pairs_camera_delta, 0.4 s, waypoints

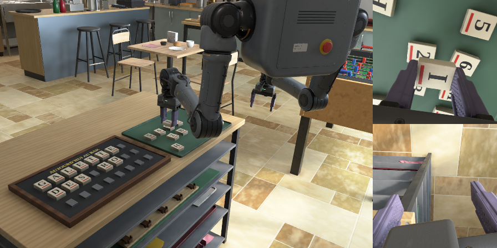R 399 -93 1806, -7 88 47, 92 23 -31, 94. L -77 -10 1511, -4 91 41, -85 -25 46, 46. Base. Camera 688, 5 -91 -41

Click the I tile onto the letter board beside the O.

R: position x=+0 y=+0 z=+0 | L: position x=-92 y=+41 z=-102 rotation rx=-0.3 ry=+1.0 rz=+0.8 grip=-3 | base forward=+0 left=+0 turn_left=+0.0
